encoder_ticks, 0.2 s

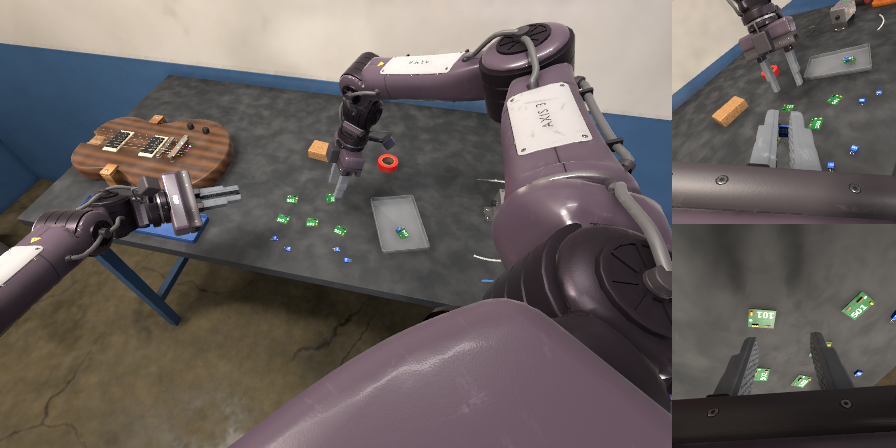R joints 97 54 -123 66 -57 30 43, 555 -403 917, 6 29 -96, -90 43 8, 46. L joints 75 8 -101 48 -10 55 -145, 588 -164 1017, -17 -95 -25, -85 27 -45, 9. Torso joints 789. Camera 116 -50 1493, 47 -38 -79, -63 -78 0
3146,2667,646,2799,1397,2387,2539,46,2897,2134,901,2589,1931,2674,402,9,789

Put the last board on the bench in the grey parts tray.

3131,2622,651,2783,1377,2316,2628,46,2897,2134,901,2589,1931,2675,402,0,789
